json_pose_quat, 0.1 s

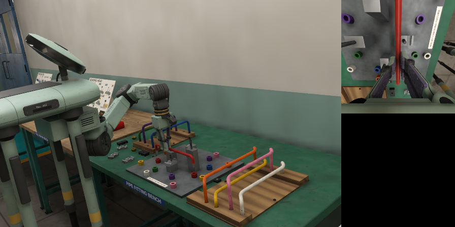R 469 -193 107, 0 0 -100, -100 0 0, 11. Base. Camera -365 -1365 652, 58 77 -27, 77 -62 -13
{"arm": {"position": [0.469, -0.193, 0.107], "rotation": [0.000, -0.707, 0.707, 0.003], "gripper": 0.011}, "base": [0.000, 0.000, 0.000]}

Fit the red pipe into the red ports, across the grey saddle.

{"arm": {"position": [0.469, -0.192, 0.090], "rotation": [0.001, -0.707, 0.707, -0.001], "gripper": 0.000}}
